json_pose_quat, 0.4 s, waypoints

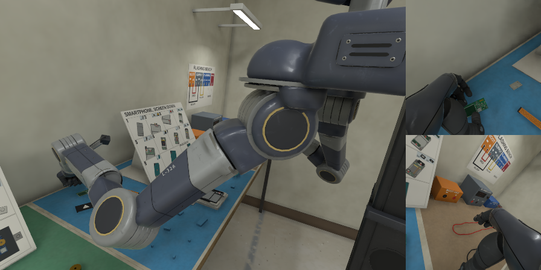R 482 -359 120, 32 -12 -94, 82 -46 34, 96, tips 15 -12 123, 21 106 124, 4 106 125, -13 107 122, -28 104 102. L 656 303 23, 2 -32 -95, -100 -7 0, 19, tips 17 -23 106, 17 -71 108, 7 -43 74, -10 -41 66, -21 -39 59. Base. Camera -62 542 434, 64 -72 -28, -73 -68 8
{"right": {"position": [0.482, -0.359, 0.120], "rotation": [0.134, 0.847, 0.504, 0.108], "gripper": 0.096, "thumb": [0.015, -0.012, 0.123], "index": [0.021, 0.106, 0.124], "middle": [0.004, 0.106, 0.125], "ring": [-0.013, 0.107, 0.122], "little": [-0.028, 0.104, 0.102]}, "left": {"position": [0.656, 0.303, 0.023], "rotation": [0.111, 0.721, -0.674, 0.120], "gripper": 0.019, "thumb": [0.017, -0.023, 0.106], "index": [0.017, -0.071, 0.108], "middle": [0.007, -0.043, 0.074], "ring": [-0.010, -0.041, 0.066], "little": [-0.021, -0.039, 0.059]}, "base": [0.000, 0.000, 0.000]}

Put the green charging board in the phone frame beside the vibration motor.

{"right": {"position": [0.482, -0.360, 0.120]}, "left": {"position": [0.663, 0.305, -0.005], "rotation": [0.112, 0.723, -0.671, 0.119], "gripper": 0.020, "thumb": [0.016, -0.023, 0.107], "index": [0.017, -0.072, 0.108], "ring": [-0.010, -0.041, 0.065], "little": [-0.022, -0.040, 0.059]}}
